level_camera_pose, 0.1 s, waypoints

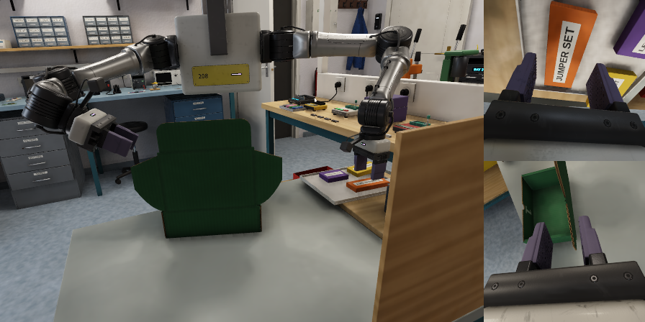R -261 181 638, 86 52 4, 3 3 -100, 36. L 361 356 838, 0 100 0, -30 0 95, 65. Camera 429, -2 34 94, 100 5 0
R435545410586552504503503400036 L590589460500600500470500595065

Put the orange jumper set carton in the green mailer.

R441547409586550505505502400036 L590589460501600500470500596065
